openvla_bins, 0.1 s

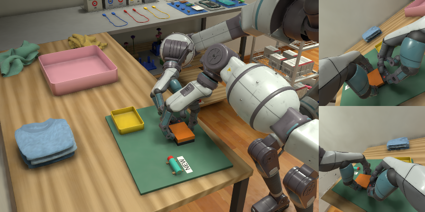R 58 31 1087, 42 89 -17, -85 32 -42, 7, tips 22 39 151, 27 79 153, 8 54 89. L 65 71 1039, 1 84 54, 93 -21 31, 51, tips 21 -21 153, 31 -92 155, 6 -93 155. Base. Camera 667, -1 -84 -55

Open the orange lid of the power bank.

128 128 128 128 128 128 7 128 124 129 128 132 129 128 128 130 128 125 125 128 128 128 78 128 128 128 128 128 128 128 128 128 128 128 128
